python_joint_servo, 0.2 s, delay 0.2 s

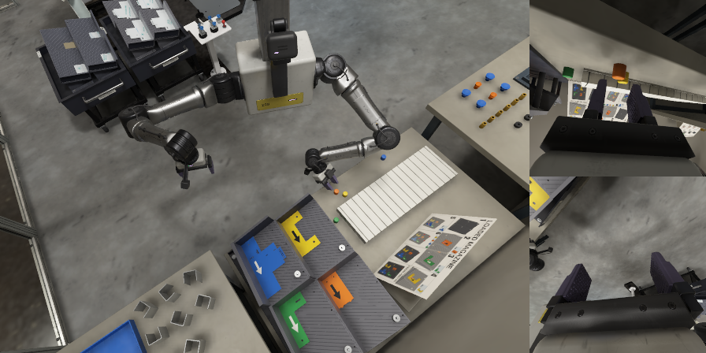R joints 113 68 -86 113 108 -109 49, 420 -360 451, 0 0 -100, 0 -100 0, 94. L joints 59 35 -106 123 18 -111 -47, 399 189 57, 54 46 -70, -65 76 0, 35. Torso joints 263. Base. Camera 962 -119 1385, -45 0 -89, 15 98 -8
right.servo_j([1.969, 1.184, -1.508, 1.974, 1.891, -1.902, 0.849])
right.gripper.move(0.094)
left.servo_j([1.027, 0.612, -1.845, 2.140, 0.308, -1.931, -0.812])
left.gripper.move(0.035)
torso.move(0.263)
base.move(0.000, 0.000, 0.000)

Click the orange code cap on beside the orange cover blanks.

right.servo_j([1.969, 1.186, -1.509, 1.976, 1.891, -1.902, 0.849])
left.servo_j([1.029, 0.635, -1.879, 2.031, 0.293, -1.798, -0.829])
left.gripper.move(0.000)
